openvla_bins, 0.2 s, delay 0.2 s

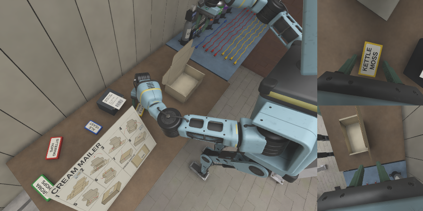R 240 -449 903, -21 61 77, -78 -57 24, 36. L -111 10 962, -13 71 70, -96 -27 10, 74. Base. Camera 858, 7 -51 -86

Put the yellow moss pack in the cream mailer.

128 128 128 128 128 128 84 128 128 128 128 128 128 116 128 128 128
